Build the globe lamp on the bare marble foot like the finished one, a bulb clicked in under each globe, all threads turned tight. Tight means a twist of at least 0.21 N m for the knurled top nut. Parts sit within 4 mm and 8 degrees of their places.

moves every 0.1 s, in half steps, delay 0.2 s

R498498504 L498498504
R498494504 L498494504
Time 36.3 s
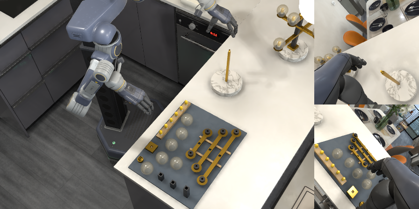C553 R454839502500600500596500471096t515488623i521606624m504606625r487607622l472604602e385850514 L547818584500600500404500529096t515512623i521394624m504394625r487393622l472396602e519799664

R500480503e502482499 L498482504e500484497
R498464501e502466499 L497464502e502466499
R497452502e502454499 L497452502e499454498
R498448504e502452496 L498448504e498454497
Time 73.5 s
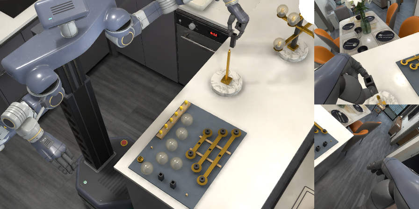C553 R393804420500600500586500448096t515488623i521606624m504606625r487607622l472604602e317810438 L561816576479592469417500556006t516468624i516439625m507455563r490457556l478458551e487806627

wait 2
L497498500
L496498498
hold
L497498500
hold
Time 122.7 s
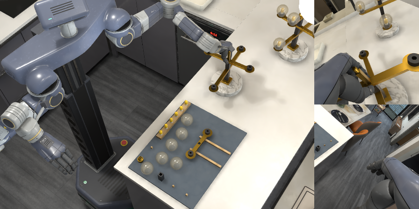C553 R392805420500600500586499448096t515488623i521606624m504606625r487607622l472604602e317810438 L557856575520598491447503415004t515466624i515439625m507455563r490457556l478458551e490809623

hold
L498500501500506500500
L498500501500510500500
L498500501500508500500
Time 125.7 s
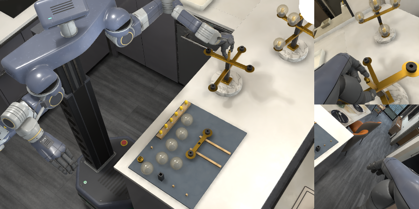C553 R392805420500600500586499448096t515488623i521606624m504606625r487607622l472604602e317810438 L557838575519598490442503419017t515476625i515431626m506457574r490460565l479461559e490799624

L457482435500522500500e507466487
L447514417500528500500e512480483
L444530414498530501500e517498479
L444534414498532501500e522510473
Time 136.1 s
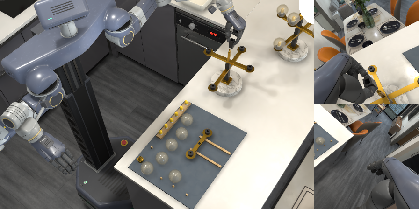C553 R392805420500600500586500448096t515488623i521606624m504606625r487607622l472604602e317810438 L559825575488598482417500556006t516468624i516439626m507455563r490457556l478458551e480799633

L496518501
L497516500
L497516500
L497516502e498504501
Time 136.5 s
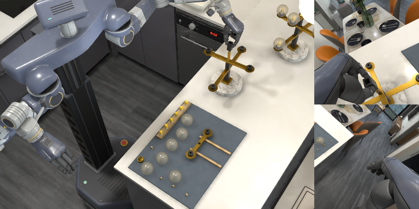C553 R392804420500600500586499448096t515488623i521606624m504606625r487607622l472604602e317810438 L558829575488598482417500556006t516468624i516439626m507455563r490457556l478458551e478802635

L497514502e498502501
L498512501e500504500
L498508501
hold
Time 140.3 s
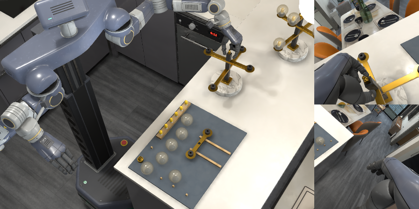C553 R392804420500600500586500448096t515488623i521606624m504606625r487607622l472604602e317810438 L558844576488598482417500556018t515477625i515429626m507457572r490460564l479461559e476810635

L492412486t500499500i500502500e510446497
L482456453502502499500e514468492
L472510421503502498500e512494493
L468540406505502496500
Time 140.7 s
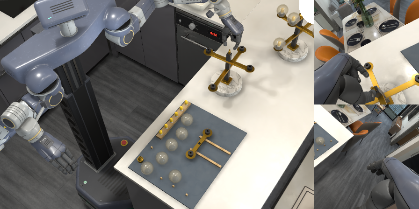C553 R392805420500600500586499448096t515488623i521606624m504606625r487607622l472604602e317810438 L557829573488598482417500556018t515476625i515430626m507457574r490460566l479461560e478802635

L466550407505502496500
L465552408505502496500e526504478
L466552407505500496500e534500472
L466552407505500496500e539502465
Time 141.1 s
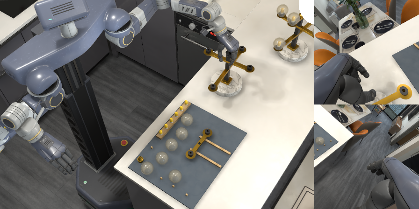C553 R392804420500600500586500448096t515488623i521606624m504606625r487607622l472604602e317810438 L550839551490599487418500557017t515476625i515431626m507457574r490460566l479461560e482802631

L466552407505502496500e542506460
Re502498499 L466550407505502496500e546504452
L468552409505502496500e547508446
L468552409505500496500e548514438
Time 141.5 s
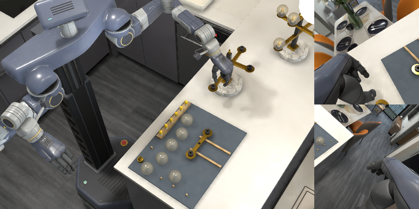C553 R392805420500600500586499448096t515488623i521606624m504606625r487607622l472604602e317810438 L543849533492599490418500558017t515476625i515431626m507457574r490460566l479461560e489803625

L466552407504500495500e548518428
L466552407504502495500e544520423
L468552409505502496500e541524413
L468550409505500496500e535530408
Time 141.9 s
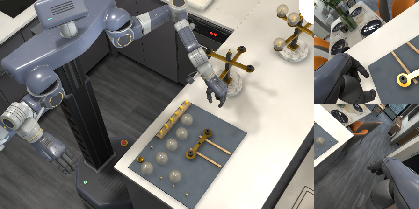C553 R392805420500600500586499448096t515488623i521606624m504606625r487607622l472604602e317810438 L536861513495600494419500559017t515476625i515431626m507457574r490460566l479461560e499805611

L468552409505500496500e528528402
L469550410505502496500e520530401
L469548418e512526405
L473540432502500496500
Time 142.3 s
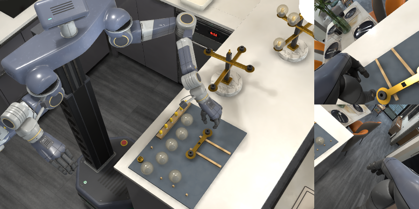C553 R392805420500600500586499448096t515488623i521606624m504606625r487607622l472604602e317810438 L530873492498600498420499559017t515476625i515431626m507457574r490460566l479461560e507811591

L481528449502500496500
L490514475
L496502495
hold
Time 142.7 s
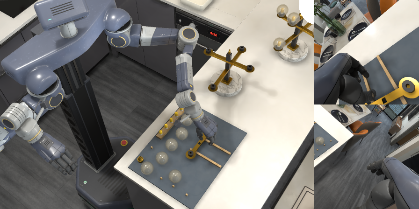C553 R392805420500600500586499448096t515488623i521606624m504606625r487607622l472604602e317810438 L525881478500600500420500560017t515476625i515431626m507457574r490460566l479461560e508816574

hold
L500500503
hold
L501500502
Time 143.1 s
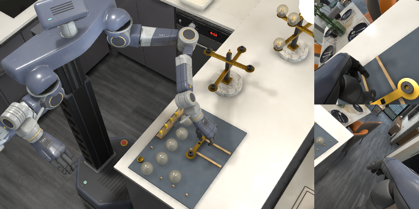C553 R392805420500600500586499448096t515488623i521606624m504606625r487607622l472604602e317810438 L524881478500600500420500560017t515476625i515431626m507457574r490460566l479461560e508816573

hold
L501500504
hold
hold
hold
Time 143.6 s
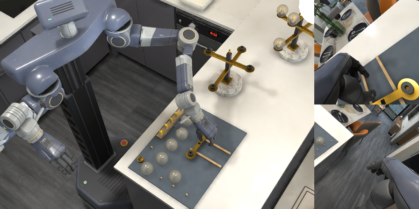C553 R392805420500600500586499448096t515488623i521606624m504606625r487607622l472604602e317810438 L525881478500600500420500560017t515476625i515431626m507457574r490460566l479461560e508816573

L485516514
L472536526
L469546532
L470546530e493522518
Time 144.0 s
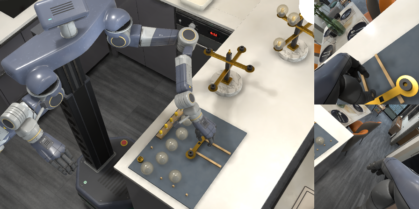C553 R392805420500600500586500448096t515488623i521606624m504606625r487607622l472604602e317810438 L522885481500600500420500560017t515476625i515431626m507457574r490460566l479461560e508819575

L480540520
L493530508
L500516503
L500504503
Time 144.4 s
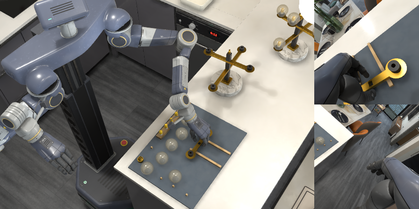C553 R392805420500600500586499448096t515488623i521606624m504606625r487607622l472604602e317810438 L518894485500600500420500560017t515476625i515431626m507457574r490460566l479461560e506824578

L500500503
Lt500495500i500506500
Li500507500
Lt500495500i500508500
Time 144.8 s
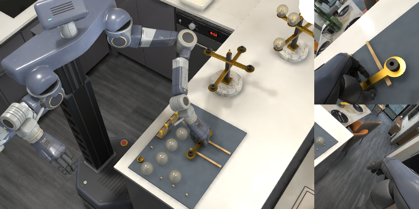C553 R392805420500600500586499448096t515488623i521606624m504606625r487607622l472604602e317810438 L518895485500600500420500560017t515475625i515431626m507457574r490460566l479461560e506824578

Lt500495500i501508500
Lt500495500i501504500
Lt500498500i501504499
Lt501486495i502516494m500500498r500500499l500499499
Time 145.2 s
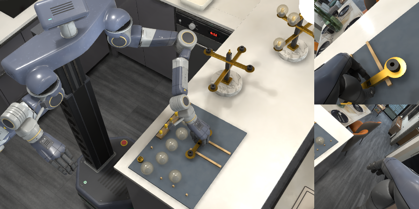C553 R392805420500600500586499448096t515488623i521606624m504606625r487607622l472604602e317810438 L518895485500600500420500560007t515470625i515440627m507457574r490460566l479461560e506824578

Lt503474489i505528487m500500497r500500497l501500497
Lt504465483i507535481m500500497l501500497
Lt504466484i507534482m500500497r500500497l501500497
Lm500500497r500500497l501500497
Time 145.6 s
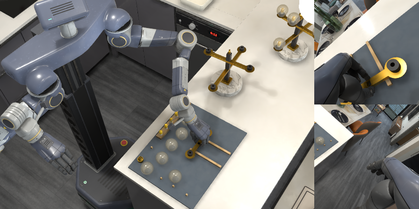C553 R392805420500600500586499448096t515488623i521606624m504606625r487607622l472604602e317810438 L518895485500600500420500560004t515468624i516442626m507456572r490460564l479461558e506824578

Li507535481m500500497
Lm500500497r500499497l500500498
hold
Lm500500497r500499497l500499498
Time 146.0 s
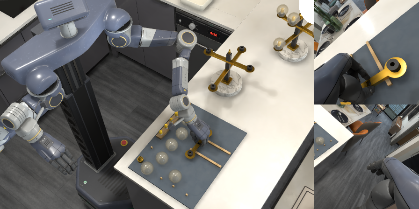C553 R392805420500600500586499448096t515488623i521606624m504606625r487607622l472604602e317810438 L518895485500600500420500560004t516467624i516441626m507456568r490460560l479461554e506824578

hold
Lm500500497r500499498l500499498
L500496503
hold
Lm500499499r499499499l500499499
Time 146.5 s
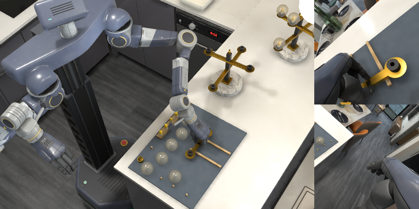C553 R392805420500600500586499448096t515488623i521606624m504606625r487607622l472604602e317810438 L518895485500600500420500560004t516467624i516441626m507456565r490458557l479460552e506824578

hold
hold
L498468504
L502436509
L512422531e508452534
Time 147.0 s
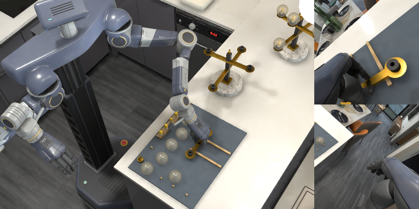C553 R392805420500600500586499448096t515488623i521606624m504606625r487607622l472604602e317810438 L518894485499600500420500560004t516467624i516441626m507455563r489457556l478459551e506824578

L523422556e504446555
L530426572e496448571
L533430578e489452577
L535432579500498500500e482456575
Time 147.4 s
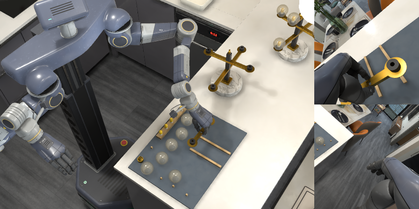C553 R392805420500600500586499448096t515488623i521606624m504606625r487607622l472604602e317810438 L522878493500600500420500560004t516467624i516441626m507455563r489457556l478459551e507815585

L535432579e476456574
Re502498499 L535432579e471456570
Re502496499 L534432580e467458568
L534430580
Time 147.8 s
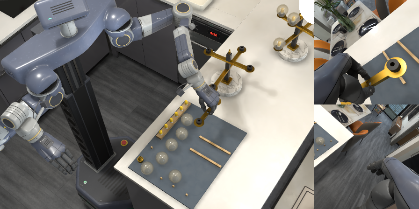C553 R392805420500600500586500448096t515488623i521606624m504606625r487607622l472604602e317810438 L530863510500600500419500559004t516467624i516441626m507455563r489457556l478459551e504805603

L534430580500498500500
L535430579
L535432579e462472542
L535432579501498502500e462472539
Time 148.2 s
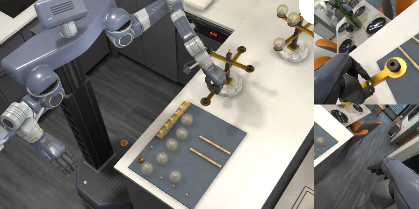C553 R392805420500600500586499448096t515488623i521606624m504606625r487607622l472604602e317810438 L538848527500600500419500558004t516467624i516441626m507455563r489457556l478459551e495797617

L534432580e466478531
L534434580e468488530
L536440583500498500500e471492525
L540454591e473500524
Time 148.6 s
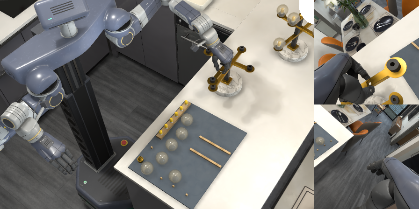C553 R392805420500600500586500448096t515488623i521606624m504606625r487607622l472604602e317810438 L546833544499600500418500558004t516467624i516441626m507455563r489457556l478459551e487792626

L542470594e476506521
L542484594e481512517
L538496589502498499500e484512512
L526512563e487514510
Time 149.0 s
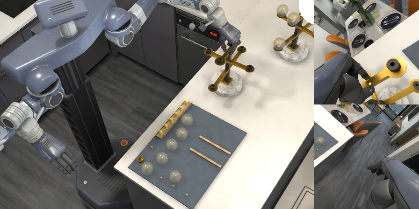C553 R392804420500600500586499448096t515488623i521606624m504606625r487607622l472604602e317810438 L555825563500600500418500557004t516467624i516441626m507455563r489457556l478459551e481791632

L514522535
L504516512
L500506503
hold
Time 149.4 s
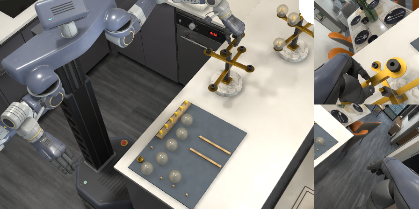C553 R392804420500600500586499448096t515488623i521606624m504606625r487607622l472604602e317810438 L561828575500600500417500556004t515467624i516441626m507455563r489457556l478459551e478795634

hold
L496498501
hold
L491504502497498500500
L482514503496498498500
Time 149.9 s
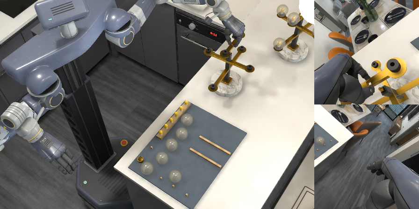C553 R392805420500600500586499448096t515488623i521606624m504606625r487607622l472604602e317810438 L561828575500600500417500556004t515467624i516441626m507455563r489457556l478459551e478795634

L480522503495498496500
L485522504
L492522503
L498518501
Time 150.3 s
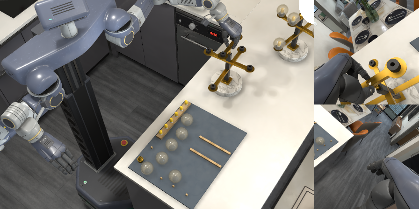C553 R392805420500600500586499448096t515488623i521606624m504606625r487607622l472604602e317810438 L558832575502600497416503555004t515467624i516441626m507455563r489457556l478459551e475798636

L499516498
L497514500
L496514501
L497514502
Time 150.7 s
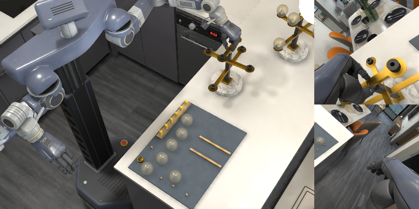C553 R393805420500600500586500448096t515488623i521606624m504606625r487607622l472604602e317810438 L558836575501600497416503555004t515467624i516441626m507455563r489457556l478459551e474801637

L497510502
hold
hold
hold
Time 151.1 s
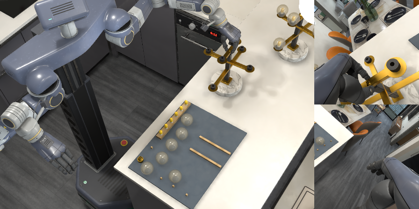C553 R392805420500600500586500448096t515488623i521606624m504606625r487607622l472604602e317810438 L558839575502600497416503555004t515467624i516441626m507455563r489457556l478459551e474804637

hold
L498504501t504472488i506531484e500494500
L498510501502502499500t504475490i505528487
L497508502t504478492i505525489
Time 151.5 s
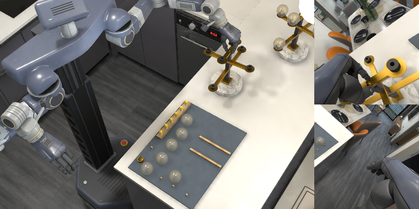C553 R392805420500600500586500448096t515488623i521606624m504606625r487607622l472604602e317810438 L558839575502600497416503555004t515467624i516441626m507455563r489457556l478459551e474804637

L496502501t503479493i504524490
Lt502481493i504523491
Li504522491
Lt502482494i502521491
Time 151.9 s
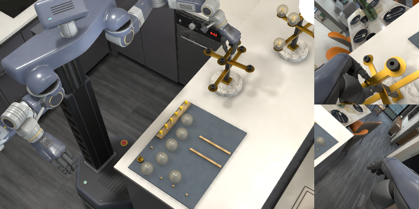C553 R392805420500600500586500448096t515488623i521606624m504606625r487607622l472604602e317810438 L558841575502600498417503556005t516468624i516441626m507455563r489457556l478459551e474803637

Li499522491
L494498499500496500500t502483494i500521491
L496498501500488500500i502520492
L496498501499486498500
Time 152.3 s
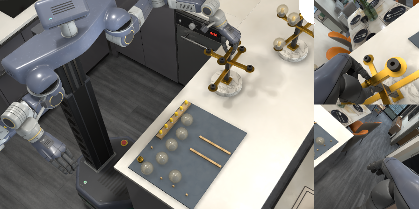C553 R392805420500600500586500448096t515488623i521606624m504606625r487607622l472604602e317810438 L558841575502600498416503555005t516468624i517441626m507455563r489457556l478459551e474803637

hold
L497498502
Lt503484495
hold
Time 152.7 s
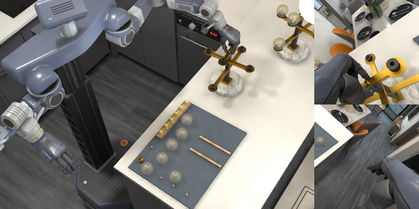C553 R392804420500600500586500448096t515488623i521606624m504606625r487607622l472604602e317810438 L558841575503600498413504549005t516468624i515441626m507455563r489457556l478459551e473803638

Lt501490497i502512496
Lt500498500i500502500
Lt500501500i500499500
L498496501t500502500i500498500
L498486501t500504499i499497499
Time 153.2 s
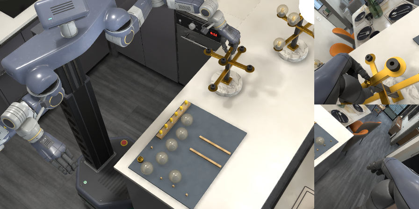C553 R392805420500600500586500448096t515488623i521606624m504606625r487607622l472604602e317810438 L558841575503600498413504549006t516469624i515440626m507455563r489457556l478459551e473803638

L498458501t500506500i499493499m500500502r500501501l500501501
L494438492500498500500m500502503r500500503l500501503
L484436472t500512501i500488500m500502504r500501504e511456491
L470450448501496502500t499518500i500483500m499500503r501503504l501501505e513456490
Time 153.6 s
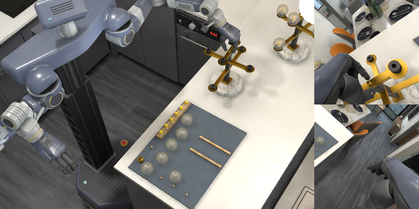C553 R392805420500600500586499448096t515488623i521606624m504606625r487607622l472604602e317810438 L558837576503600498413504549012t516473624i515435626m507455563r490458556l478459551e474801638

R497500500 L457476425501494502500t499524500i500478500m499500506r500502506e518458484
L449498411500492500500t500526499i501476499m500500506e519468483
L448510406500492500500t501520498i501479498m500500505r500499503l500500502e529474475
L448516406500492500500t500511498r500500502e537472466
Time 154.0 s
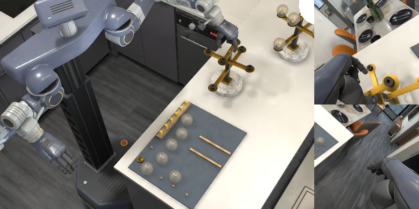C553 R392805420500600500586499448096t515488623i521606624m504606625r487607622l472604602e317810438 L552827565502600498412503546041t515492625i514415626m506457569r490460562l478460556e476792635

L448524409498492501500r500500502l500500502e542478460
L449530411498492501500m500500501l501500501e547484453
L449532411498492501500l501500501
L449532411500492500500e564516433
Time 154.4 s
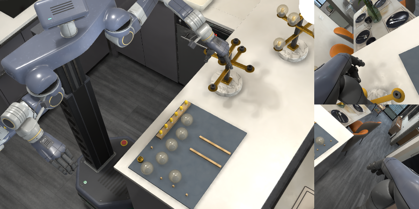C553 R392805420500600500586500448096t515488623i521606624m504606625r487607622l472604602e317810438 L541831545502600499409502541071t515512623i515394624m506457574r490460566l478461558e484786629

L450532409500492500500e567526420
L450532409498492501500e562518410
L450532409500492503500e554504403
L449532411501492502500e548502395
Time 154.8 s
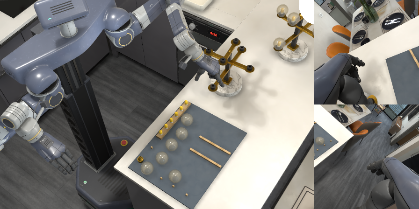C553 R392805420500600500586499448096t515488623i521606624m504606625r487607622l472604602e317810438 L530838525502600499407502536072t515512623i515394624m506457574r490460566l479461559e497788614

L449532411500492500500e539508384
L449532411500492500500e531514383
L449534411500492500500e521514383
L449532411500492500500e511516383
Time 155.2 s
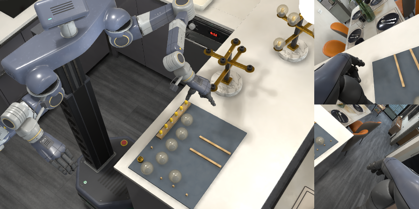C553 R392805420500600500586499448096t515488623i521606624m504606625r487607622l472604602e317810438 L519845505501600499405501530072t515512623i515394624m506457574r490460566l479461559e507789591

L450532409500494500500e500520382
L452532411498494501500e489526385
L450532412498492501500e481530391
L450532412500492500500e470524389
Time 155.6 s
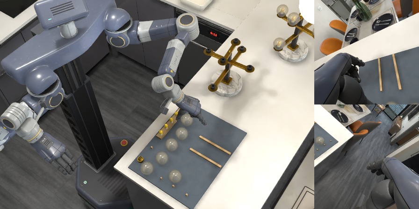C553 R392805420500600500586499448096t515488623i521606624m504606625r487607622l472604602e317810438 L508853485501600500403501525072t515512623i515394624m506457574r490460566l479461559e509793565

L450534412500492500500e462526395
L449532411498492501500e454528397
L450532412498494501500e446524403
L450532412500494500500e436524410
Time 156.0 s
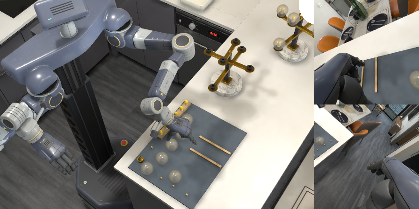C553 R392805420500600500586499448096t515488623i521606624m504606625r487607622l472604602e316810438 L497860465500600500402500518072t515512623i515394624m506457574r490460566l479461559e503798541

L451530414500492500500e426526413
L455528419497492500500e422522421
L462526431497494500500
L471518449
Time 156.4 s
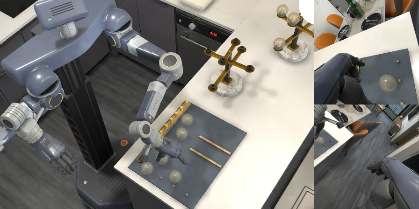C553 R392804420500600500586499448096t515488623i521606624m504606625r487607622l472604602e316809438 L486868445499600501401499513072t515512623i515394624m506457574r490460566l479461559e488804521

L486506478
hold
hold
hold
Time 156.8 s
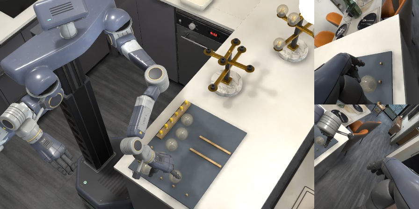C553 R392805420501600500586499448096t515488623i521606624m504606625r487607622l472604602e317810438 L479872433499600500401499510072t515512623i515394624m506457574r490460566l479461559e476807511

L500498503
Li501500500m500500502
Li503500500m499497518
Li506499500m498483538
